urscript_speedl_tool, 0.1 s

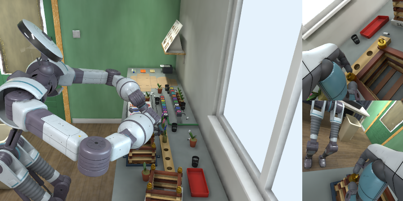R -85 858 1209, 1 100 1, -80 1 60, 14, tips 24 34 133, 26 82 135, 9 54 92. L 37 859 1347, -1 100 -1, -96 -1 28, 14, tips 24 -34 133, 26 -82 135, 9 -54 92. Base. Camera 976, 1 42 91, 100 -3 0

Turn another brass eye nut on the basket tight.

speedl(in_tool([0.004, 0.001, 0.000, -0.01, 0.03, -0.88]), a=5) # right
rq_move(226) # right
set_thumb([0.000, 0.000, 0.000]) # right
set_index([0.000, 0.000, 0.000]) # right
set_middle([0.000, 0.000, 0.000]) # right
speedl(in_tool([0.000, 0.000, 0.000, 0.02, 0.02, -0.90]), a=5) # left
rq_move(226) # left
set_thumb([0.000, 0.000, 0.000]) # left
set_index([0.000, 0.000, 0.000]) # left
set_middle([0.000, 0.000, 0.000]) # left
set_base([0.000, 0.000, 0.00])
